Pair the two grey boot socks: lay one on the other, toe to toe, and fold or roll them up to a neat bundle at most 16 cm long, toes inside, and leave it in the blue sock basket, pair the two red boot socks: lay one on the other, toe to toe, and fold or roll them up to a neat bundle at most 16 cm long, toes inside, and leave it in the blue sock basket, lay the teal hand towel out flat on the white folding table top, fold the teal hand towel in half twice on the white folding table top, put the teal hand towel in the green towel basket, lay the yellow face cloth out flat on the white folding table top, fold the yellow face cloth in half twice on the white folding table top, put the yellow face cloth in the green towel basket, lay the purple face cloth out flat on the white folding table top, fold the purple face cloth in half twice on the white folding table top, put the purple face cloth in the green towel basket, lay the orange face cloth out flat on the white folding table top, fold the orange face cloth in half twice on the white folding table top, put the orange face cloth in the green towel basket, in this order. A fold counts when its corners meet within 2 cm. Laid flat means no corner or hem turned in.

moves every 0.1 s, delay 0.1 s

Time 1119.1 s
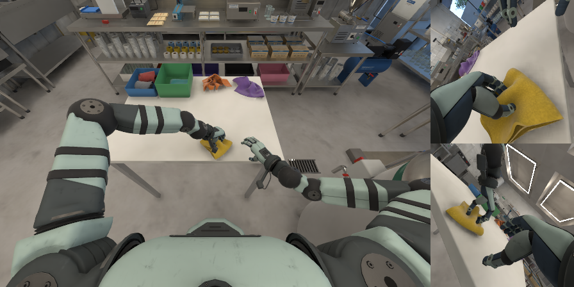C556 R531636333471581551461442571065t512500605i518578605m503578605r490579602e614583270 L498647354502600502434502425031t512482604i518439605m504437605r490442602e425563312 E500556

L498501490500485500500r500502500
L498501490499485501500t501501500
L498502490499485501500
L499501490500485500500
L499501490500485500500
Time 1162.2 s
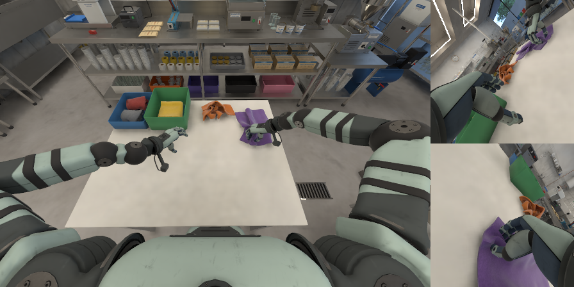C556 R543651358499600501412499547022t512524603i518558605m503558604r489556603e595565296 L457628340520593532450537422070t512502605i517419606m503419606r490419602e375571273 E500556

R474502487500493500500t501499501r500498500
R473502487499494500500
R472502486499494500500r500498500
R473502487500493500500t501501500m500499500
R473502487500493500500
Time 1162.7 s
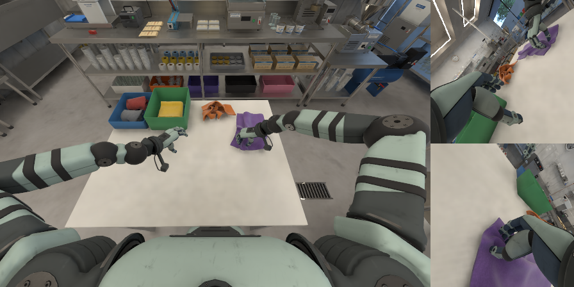C556 R530650352499600501407499538024t512521604i517558605m503557605r489554603e591564299 L457628340520593532450537422070t512502605i517419606m503419606r490419602e375571273 E500556

R473501487500494500500
R473501488499495500500r500499499
R473502491499495500500
R472501494500495500500
R471501495500495500500
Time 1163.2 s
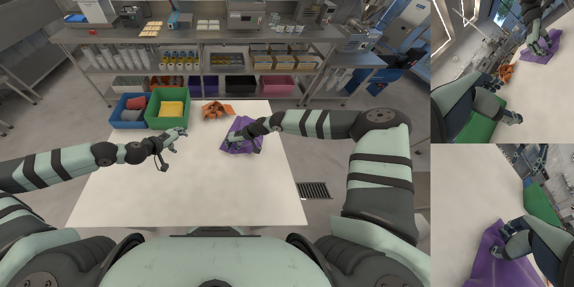C556 R516650347499600500404499528023t512521604i517558605m503555605r489552602e584563304 L457628340520593532450537422070t512502605i517419606m503419606r490419602e375571273 E500556

R473501496500495500500
R475501497500496500500
R480501498500497500500
R486501499500498500500
R493501499
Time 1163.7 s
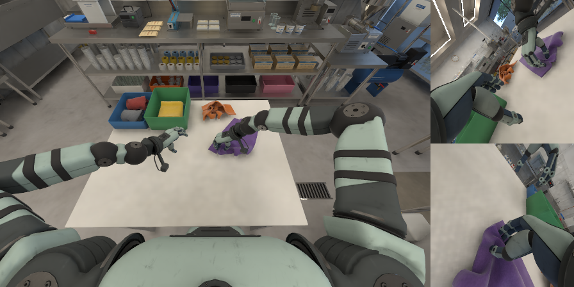C556 R503650346499600500402499521023t512521604i517558605m503555605r489552602e574563308 L457628340520593532450537422070t512502605i517419606m503419606r490419602e375571273 E500556

hold
hold
hold
hold
B497500500
B488499500
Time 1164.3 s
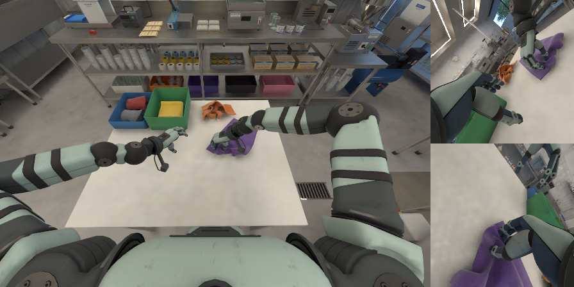C556 R501650346499600500402499520023t513521604i517558605m503555605r489552602e573563309 L457628340520593532450537422070t512502605i517419606m503419606r490419602e375571273 E500556

B476498500
B463497500
B451497501
B443496501
B437495501
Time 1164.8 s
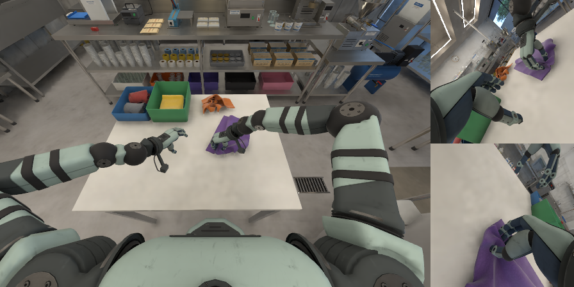C556 R501650346499600501402499520022t512522604i517558605m503555605r489552602e573563311 L457628339520593532450537422070t512502605i517419606m503419606r490419602e375571275 E500556

B435495500
B435495500
B438495501
B445496501
B453497501
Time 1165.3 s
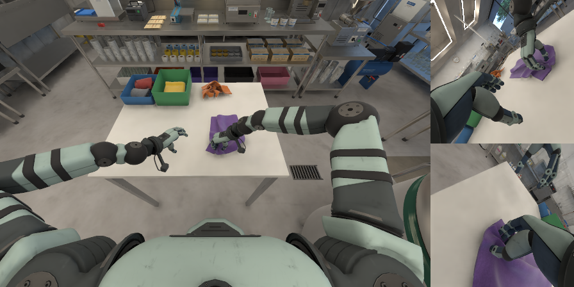C556 R501650347499600501402499520022t512522604i517559605m503555605r489552602e573563312 L457628341520593532450537422070t512502605i517419606m503419606r490419602e375571277 E500556

B463498500
B475498500
B489499500
Ri500499500
hold
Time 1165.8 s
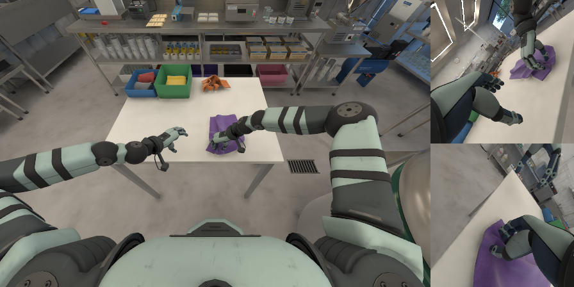C556 R501650347499600501402499520022t512522604i517559605m503555605r489552602e573564310 L457628341520593532450537422070t512502605i517419606m503419606r490419602e375571275 E500556

hold
hold
hold
R501501498
hold
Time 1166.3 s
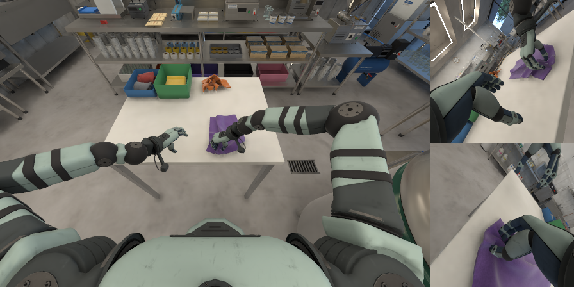C556 R501650346499600500402499520021t513522604i517557605m503555605r489552602e573563309 L457628340520593532450537422070t512502605i517419606m503419606r490419602e375571273 E500556

hold
R500499498500499500500
R499500495500498500500
R497501491500495500500
R495501488500493500500
R494501486500492500500
R493501485500492500500
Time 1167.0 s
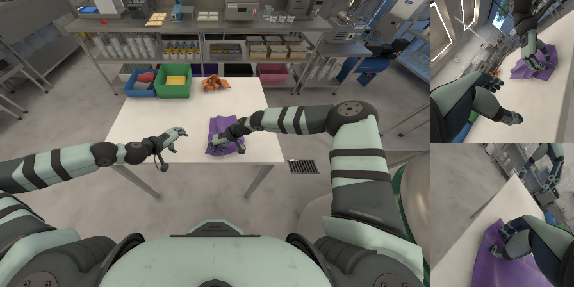C556 R499650344499600500401499514022t512522604i517557605m503555605r489552602e572563309 L457628340520593532450537422070t512502605i517419606m503419606r490419602e375571273 E500556

R493501485500491500500
R493501484500491500500
R493501485500492500500
R493501486500492500500
R495501490500494500500
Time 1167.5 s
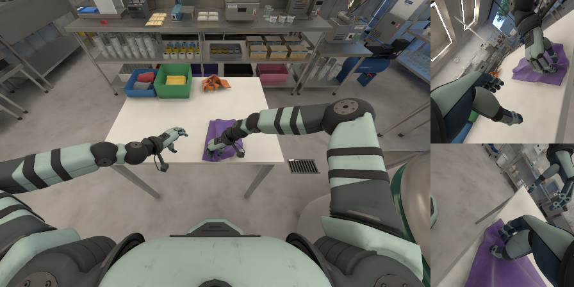C556 R495650337499600500400499499021t512522604i517557605m503555605r489552602e569561309 L457628340520593532450537422070t512502605i517419606m503419606r490419602e375571273 E500556

R498501494499496500500
R499501496
hold
hold
hold
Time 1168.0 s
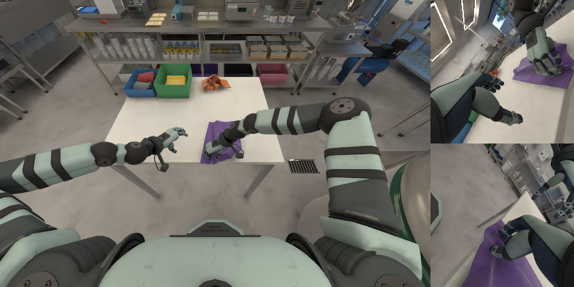C556 R494650334499600500400499492021t512522604i517557605m503555605r489552602e568561310 L457628340520593532450537422070t512502605i517419606m503419606r490419602e375571273 E500556

R501498499t500499500i500502500m500501500r500501501
R501494499t500494501i500507501m500507501r500509501 L500500498
R502487500501502501500t500488500i500512500m500513500r500514501 L501501497
R504480500501504502500t500487500i500512500m500514500r500517500 L502502496501500499500
R509476500500508504500 L505503494503500498500
R515474501500512506500 L507505492505499497500
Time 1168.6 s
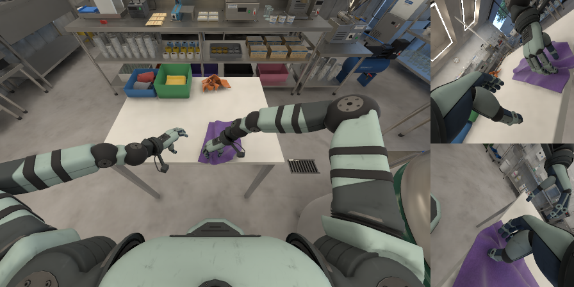C556 R494646334498600500400498495042t512513605i517567606m503566605r489565603e570558308 L457629339520593532451538422070t512502605i517419606m503419606r490419602e375572272 E500556

R521476503501514508500e537499484 L509506491506499497500
R525481502501514508500 L510507491505500497500
R525487501501515508500 L510506492504500497500
R524492501502516507500 L509506492504500497500
R523495500503517507500 L508505492504500497500
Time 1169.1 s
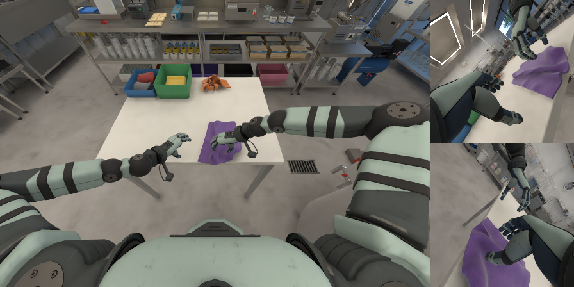C556 R504635335486599504403485519050t512508604i517571605m503571605r489571602e588557300 L461632336525588540453547425070t512502605i517419606m503419606r490419602e375578272 E500556

R524496499504517508500 L508505493504500498500
R525497499504517508500 L509505494504500498500
R526498498504518508500 L510505493504500498500
R526498498504517508500 L509505494504500498500
R525498497504516507500 L508504494503500498500
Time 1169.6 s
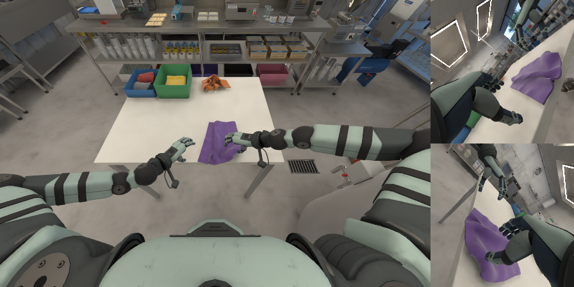C556 R517633336475595517417470547050t512508604i517571605m503571605r489571602e604562286 L466635333528585546455553428070t512502605i517419606m503419606r490419602e377584275 E500556

R524499497503515507500 L507504495503499498500
R521499497503514506500 L507503496503500498500
R515500498502510504500 L505502497502500498500
R509500499502506502500 L503501498
R504500499
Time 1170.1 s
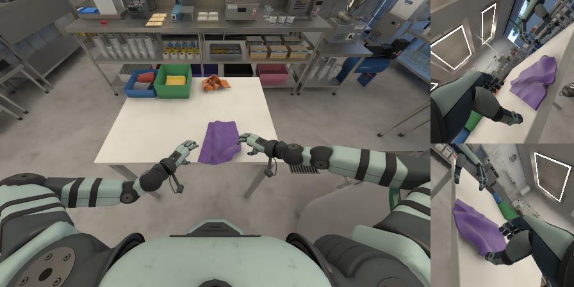C556 R528633335471591529435459564050t512508604i517571605m503571605r489571602e614569273 L469637331531581550457558431070t512502605i517419606m503419606r490419602e379590278 E500556

L500500499501500500500
hold
hold
hold
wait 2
R499500500 L499500499
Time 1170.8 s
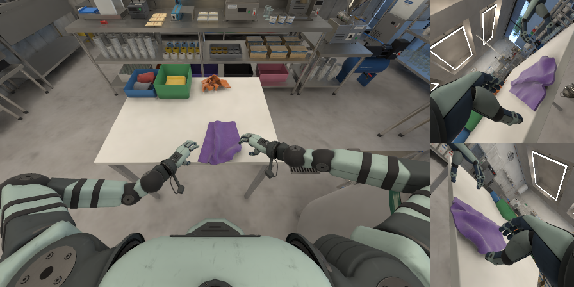C556 R529633335471591530437458565050t512508604i517571605m503571605r489571602e614570272 L470637331531581550458559431070t512502605i517419606m503419606r490419602e380591278 E500556

hold
hold
hold
R500499499 L501501499
L503503498501499499500
L506506498502499499500
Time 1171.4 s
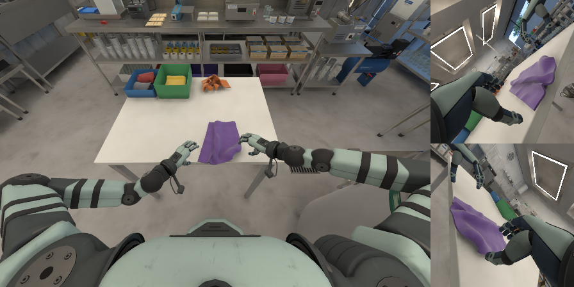C556 R529633336471591530437458565050t512508604i517571605m503571605r489571602e614570273 L470638331531581550458559431070t512502605i517419606m503419606r490419602e380591278 E500556

L508509498503499498500
L509513498504499498500
L510515498504499497500
L509516498505499497500
L508517499505498497500
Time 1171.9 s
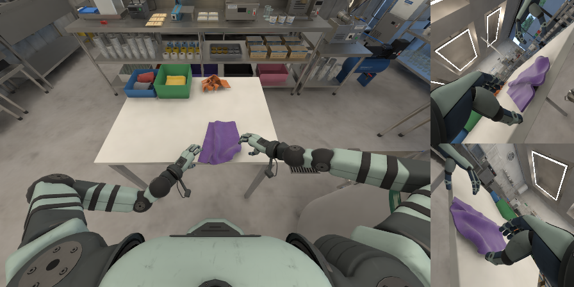C556 R529633336471591530437458565050t512508604i517571605m503571605r489571602e614570272 L474644331533576555461565434070t512502605i517419606m503419606r490419602e385600282 E500556

L507517499504498498500
L506517500504498498500
L504518500504498498500
L503518500503499498500
L502516500502499499500
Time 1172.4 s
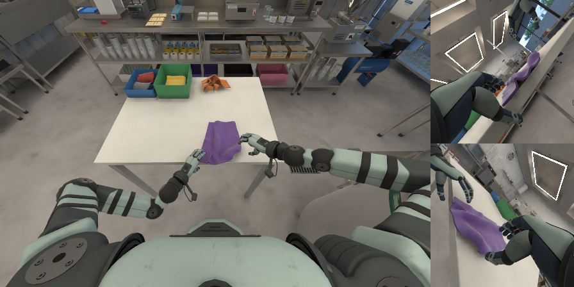C556 R529633336471591530437458565050t512508604i517571605m503571605r489571602e614570272 L477653331534570562466571438070t512502605i517419606m503419606r490419602e393611283 E500556

L501514499
L499510499
L499506499
hold
L500501499
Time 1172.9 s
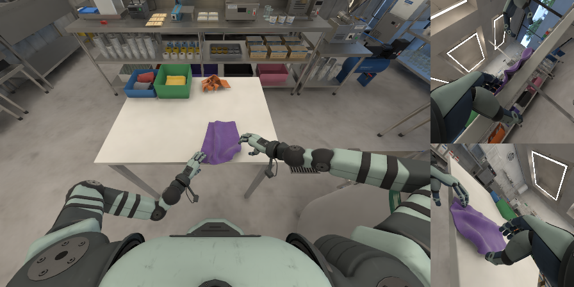C556 R529633336471591530437458565050t512508604i517571605m503571605r489571602e614570272 L478659331534569563467572439071t512502605i517419606m503419606r490419602e396615282 E500556

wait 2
L500501499m501502500
L500502498i501501500
L499502496
L499501493i501502500
L499501492i500503500m500503500
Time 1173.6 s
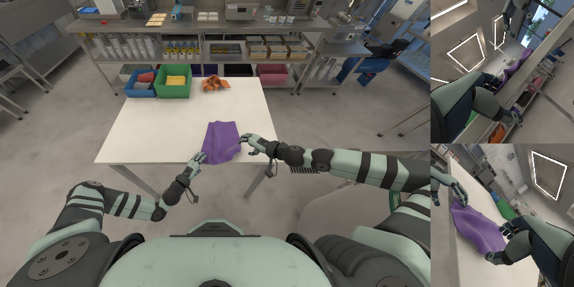C556 R529633336471591530437458565050t512508604i517571605m503571605r489571602e614570273 L478659330534569563467572439072t512502605i518418605m504417605r490419602e396616282 E500556

L499501491m500504500
L499501491i500503500
L499501491e497503494
L499501491i500504501m500504500
L499501492m500505500
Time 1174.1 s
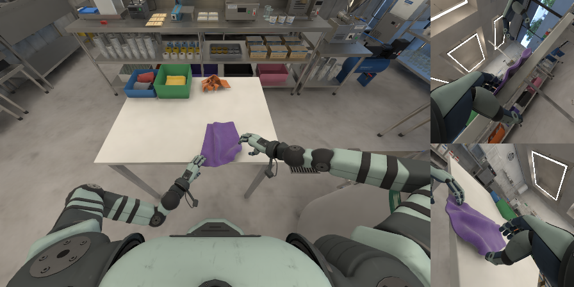C556 R529633336471591530437458565050t512508604i517571605m503571605r489571602e614570273 L477659326534569563467572439071t512502605i518418605m504418605r490419602e396617280 E500556

L499501494
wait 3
Li499505501m499505500
L500500499
L500498500
L500496502499500500500
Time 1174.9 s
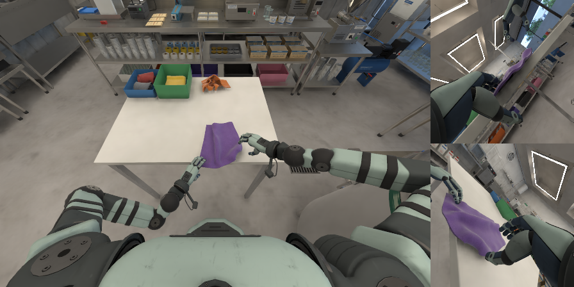C556 R529633336471591530437458565050t512508604i517571605m503571605r489571602e614570273 L477659325534569563467572439070t512502605i517419605m503419605r490419602e395618279 E500556

L500494502
L502494504i500502500
L505495507501500499500i500499500m501499501
L508496509i501497499m501497500
L510496510501500499500m501497500
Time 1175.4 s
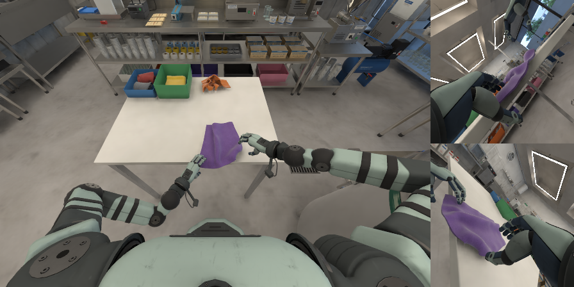C556 R529633336471591530437458565050t512508604i517571605m503571605r489571602e614570273 L478657327535569563467572439067t512502605i517423606m503423605r490419602e396617281 E500556

L510497510502500499500i500498500
L509497509m500499500
L507497507
hold
hold
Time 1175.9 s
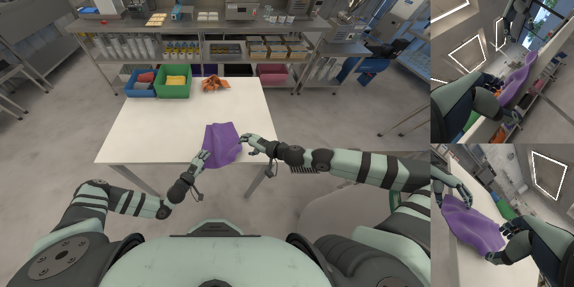C556 R529633336471591530437458565050t512508604i517571605m503571605r489571602e614570272 L483656332535568564468574440070t512502605i517420606m504420605r490419602e399617284 E500556

hold
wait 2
L499498498501500500500t500497500i500502500m500504500r500504500
L499497498t500495500i500503500m500505500r500505500
L498497498m500505500r500505500
L498496498t500495500i500503500m500505500r500505500
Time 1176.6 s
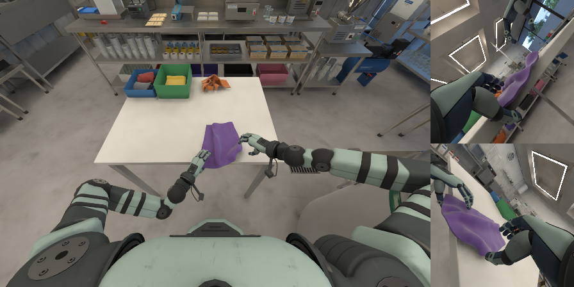C556 R529633336471591530437458565050t512508604i517571605m503571605r489571602e614570272 L483655332536567565468574441063t513498605i517422606m504424605r490423602e400617284 E500556

L499496497t500495500i500503500m500505500r500505500
L499497497501500500500i500503500m500505500r500505500
L498497498t500496500i500503500m500505500r500505500
L498496498t500496500i500503500m500505500r500505500
L499497497t500496500i500503500m500505500r500505500
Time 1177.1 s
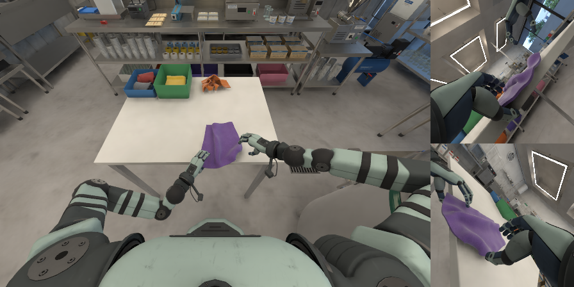C556 R529633336471591530437458565050t512508604i517571605m503571605r489571602e614570272 L483653332536567565468574442052t513493605i517426606m504431605r490430602e399617284 E500556

L499498497t500496500i500503500m500505500r500505500
L499498497t500496500i500503500m500505500r500505500
L498498498t500496500i501504500m500505500r500505500
L498498498t500496500m500505500r500505500
L499498498t500496500i500504500m500505500r500505500
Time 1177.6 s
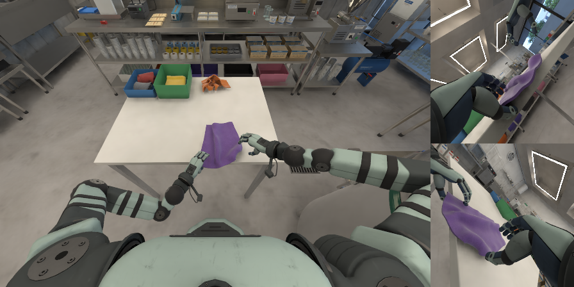C556 R529633336471591530437458565050t512508604i517571605m503571605r489571602e614570272 L482652331535567565468574442040t513487605i518431606m504438605r490437602e398616284 E500556

L499498497t500496500i500505500m500505500r500505500
L499498497t500496500i500505500m500505500r500505500
Lt500496500i500506500m500505500r500505500
L499499498t500495500i500506500m500505500r500505500
L499499497t500495500i500507500m500505500r500505500
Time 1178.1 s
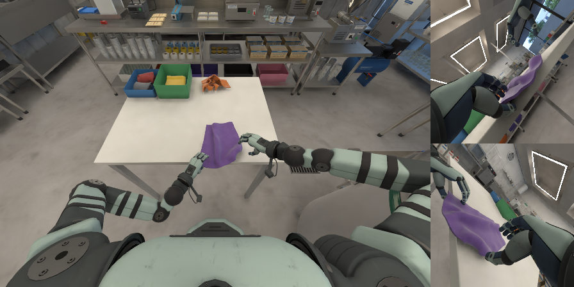C556 R529633336471591530437458565050t512508604i517571605m503571605r489571602e614570272 L482652330536567565468574441027t513481605i518438606m504446605r490445602e397616283 E500556

L498499497t500495500i500507500m499505500r500505500
L498499497t500495500i500507500m499505500r500505500
Lt500495500i500507500m500505500r500505500
L499499498t500495500i500507500m500505500r500505500
L499499498t500495500i500507500m500506500r500505500
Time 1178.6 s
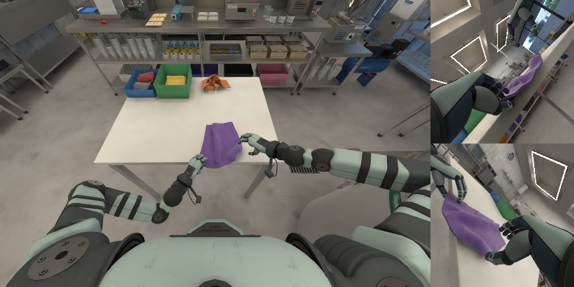C556 R529633336471591530437458565050t512508604i517571605m503571605r489571602e614570272 L481651329536567565468574442011t513474605i518449606m503453605r490452602e397616283 E500556

Lt500495500i500507500m500506500r500505500
L499500498t500494500i500507499m500506500r500505500
L499500498t500494499i500508498m500505499r500505500
L499500498t500493499i500507498r500504500
L499500498t500493498i499504499
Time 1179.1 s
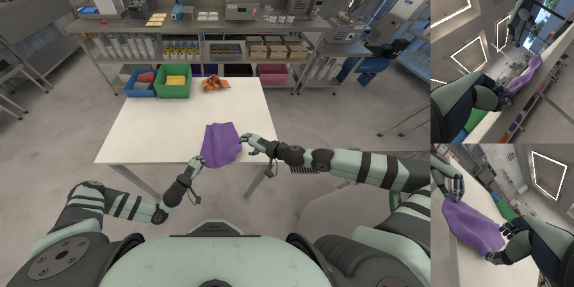C556 R529633336471591530437458565050t512508604i517571605m503571605r489571602e614570272 L481651328536567565468574442001t512471606i518456606m503458607r490460602e397616282 E500556

Lt501486495i499508497m501506497
Lt502479492i498511495m502509495
L499500498t502478492i498512495
hold
Li500512495
hold
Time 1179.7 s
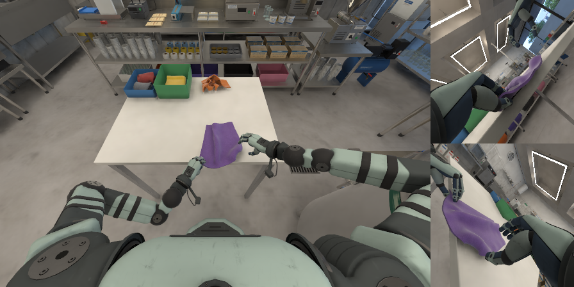C556 R529633336471591530437458565050t512508604i517571605m503571605r489571602e614570272 L481651328536567565468574442000t511470605i514457605m505458607r490461603e396616282 E500556

hold
hold
hold
R501498500500500501500t500505500i500497500m500497500r500497500 L500495500
R503497500t500507500i500495500m500495500r500495500 L499489500499500500500
R506495500501500501500 L499479502497500501500
